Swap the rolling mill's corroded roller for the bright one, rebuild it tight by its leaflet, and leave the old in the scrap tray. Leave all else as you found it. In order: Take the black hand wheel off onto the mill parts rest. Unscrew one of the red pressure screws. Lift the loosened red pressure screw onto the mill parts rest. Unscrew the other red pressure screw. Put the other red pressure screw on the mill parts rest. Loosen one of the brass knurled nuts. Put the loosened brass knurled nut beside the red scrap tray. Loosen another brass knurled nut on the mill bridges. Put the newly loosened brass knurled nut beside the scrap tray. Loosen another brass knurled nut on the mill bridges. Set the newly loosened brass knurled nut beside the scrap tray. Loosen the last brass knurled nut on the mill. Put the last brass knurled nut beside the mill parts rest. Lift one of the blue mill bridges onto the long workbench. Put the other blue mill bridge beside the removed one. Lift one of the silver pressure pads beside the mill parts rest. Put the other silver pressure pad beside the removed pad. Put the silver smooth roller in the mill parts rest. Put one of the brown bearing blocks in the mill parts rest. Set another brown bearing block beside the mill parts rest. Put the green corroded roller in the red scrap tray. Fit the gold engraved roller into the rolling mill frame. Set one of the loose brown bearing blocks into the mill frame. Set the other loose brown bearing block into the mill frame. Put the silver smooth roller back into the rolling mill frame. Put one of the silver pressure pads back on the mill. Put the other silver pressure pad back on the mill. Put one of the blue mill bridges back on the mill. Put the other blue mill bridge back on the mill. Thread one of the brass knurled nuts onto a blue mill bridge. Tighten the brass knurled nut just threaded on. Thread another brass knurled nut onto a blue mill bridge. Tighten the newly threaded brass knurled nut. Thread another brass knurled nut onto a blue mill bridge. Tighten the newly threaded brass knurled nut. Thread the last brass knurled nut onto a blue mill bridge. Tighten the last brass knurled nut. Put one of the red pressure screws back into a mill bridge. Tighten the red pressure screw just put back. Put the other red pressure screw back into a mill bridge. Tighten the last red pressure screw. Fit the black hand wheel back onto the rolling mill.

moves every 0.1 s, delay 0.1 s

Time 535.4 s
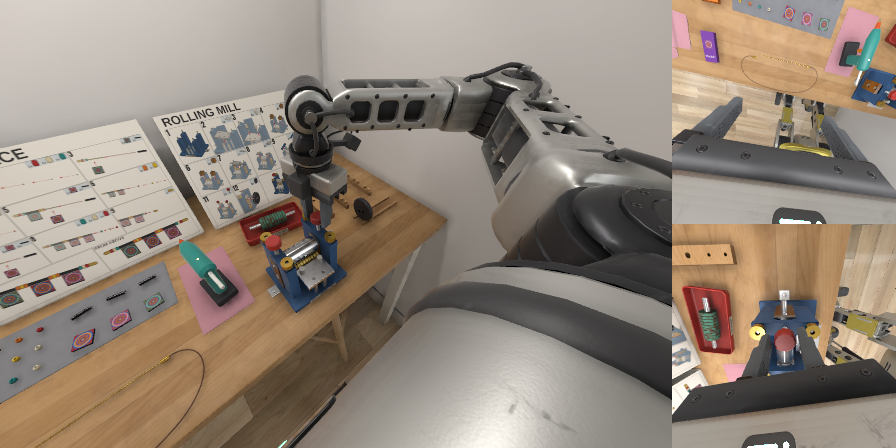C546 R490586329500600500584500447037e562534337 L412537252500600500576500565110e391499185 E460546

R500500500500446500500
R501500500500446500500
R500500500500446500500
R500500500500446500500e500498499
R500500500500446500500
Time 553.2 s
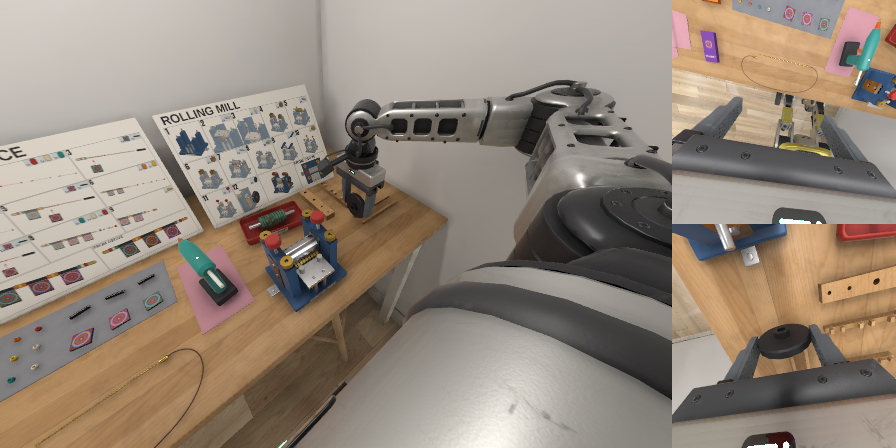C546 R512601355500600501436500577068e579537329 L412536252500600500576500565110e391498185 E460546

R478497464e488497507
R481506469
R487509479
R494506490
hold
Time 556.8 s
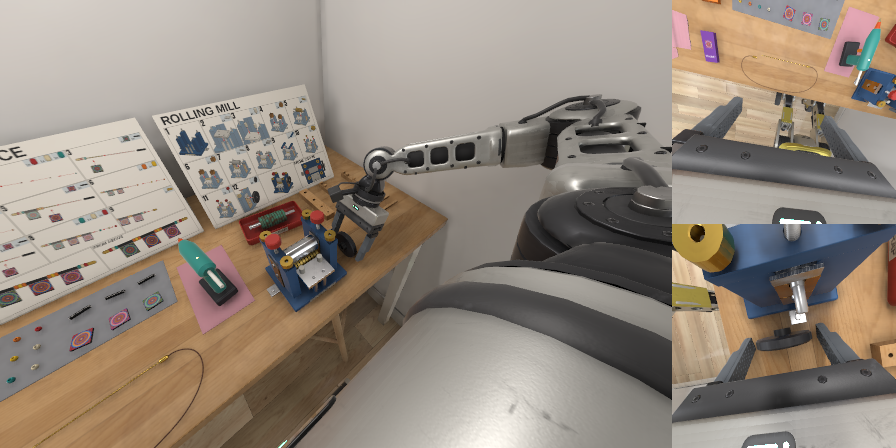C546 R506614334469591474436500577085e586540324 L412536252500600500576500565110e391498185 E460546

R500500500500500500460
R500500500500500500460
R500500500500500500490
R500498501500500500490
R498492503500500500490
R495485506
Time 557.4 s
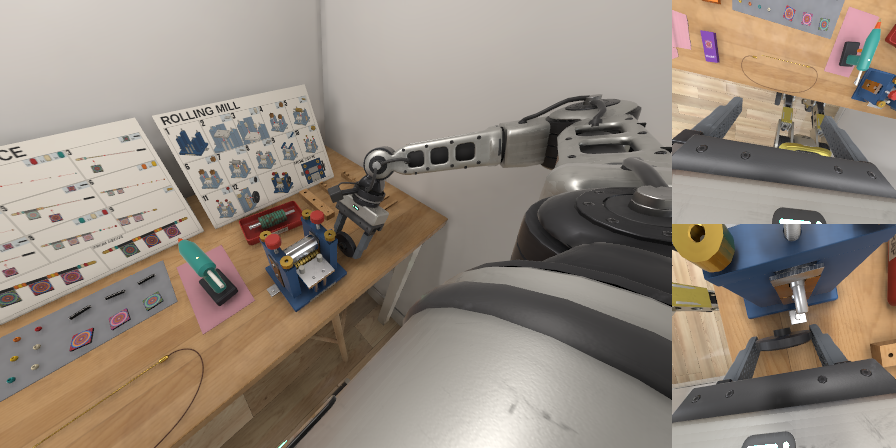C546 R506614334469591474436500576069e586540324 L412536252500600500576500565110e391498185 E460546

R494482508
R495482507
R495482507
R495483507
R497489505
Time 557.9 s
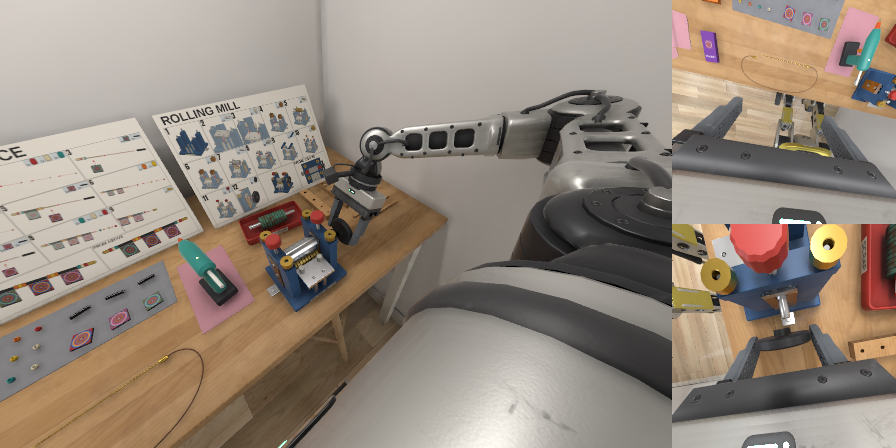C546 R503605337469591474436500576069e585539325 L412536252500600500576500565110e391498185 E460546

hold
hold
R498500498
R495501497500499500500
R494501496
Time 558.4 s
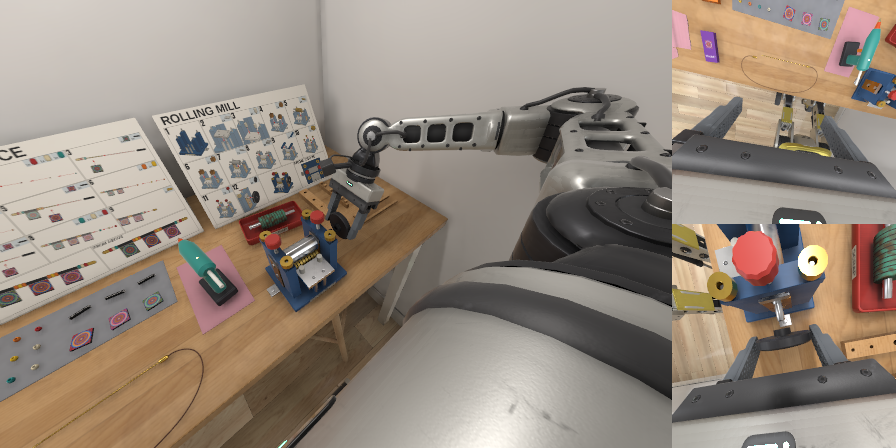C546 R502603338469591474436500576069e584538326 L412536252500600500576500565110e391498185 E460546

R494500496
R494499495
R494500495
R493500494
R493500494
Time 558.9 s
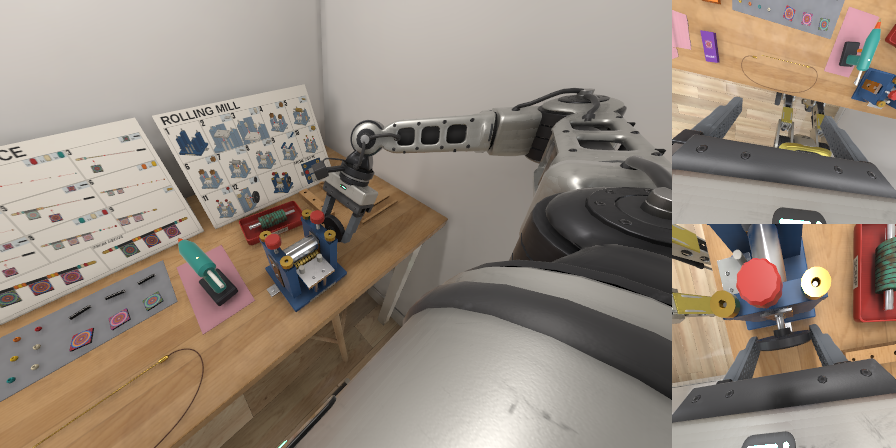C546 R498603336469591474435500576069e583539327 L412536252500600500576500565110e391498185 E460546

R494500495
R496500497
hold
R499499499
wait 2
R498500498e497497502
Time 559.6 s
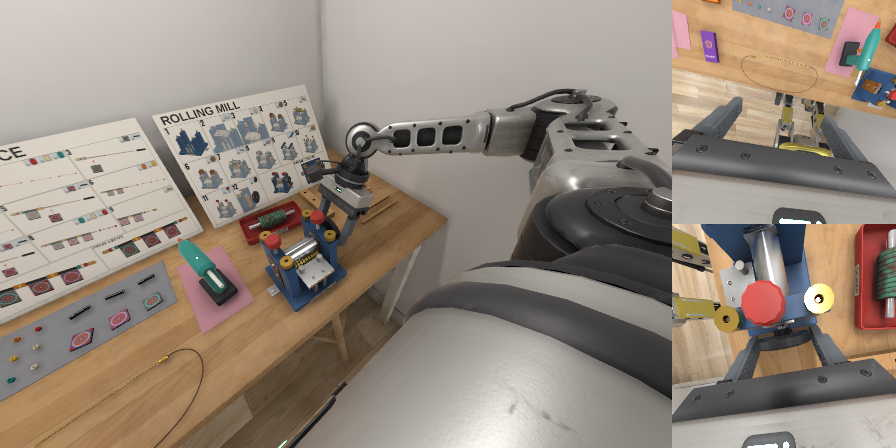C546 R496603334469591474435500576069e581539328 L412536252500600500576500565110e391498185 E460546

R495500496
R493500494
R492501493
R492501493
hold
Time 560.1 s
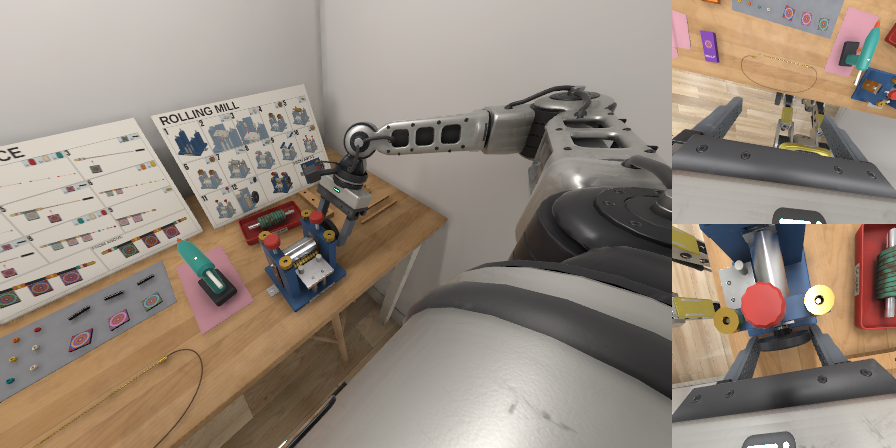C546 R495603333470592475435500576069e580539328 L412536252500600500576500565110e391498185 E460546

R493501493
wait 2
R496500496
R499500498
R502500501
R505500503
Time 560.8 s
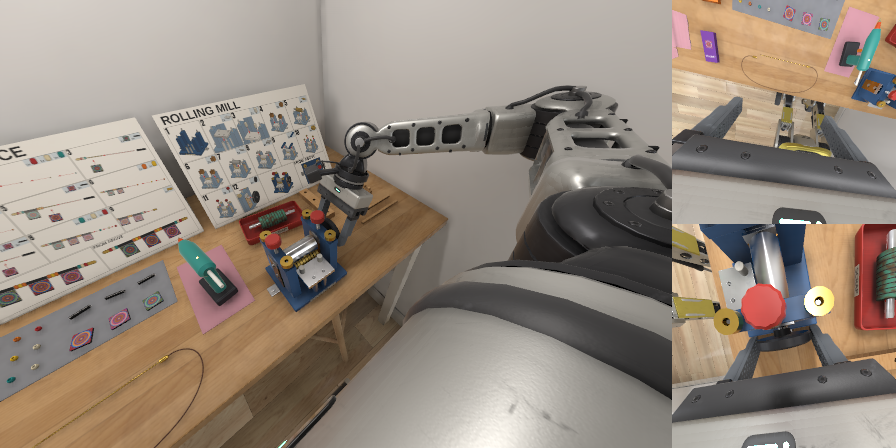C546 R496603334470592474435500576069e581539328 L412536252500600500576500565110e391498185 E460546

R505499504
hold
hold
R502500502500500500516
hold
